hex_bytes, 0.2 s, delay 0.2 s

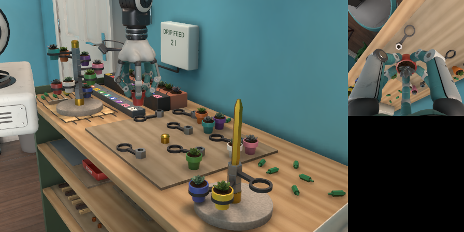R -101 307 1093, 0 100 1, 90 0 43, 39, tips 0 -27 146, 27 -9 146, 17 23 147, -16 22 147, -26 -8 146. Camera 504, 0 33 94, 100 0 0

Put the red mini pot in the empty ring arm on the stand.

55686E6ED805800754D89800800800800800800800800800800800800800800800
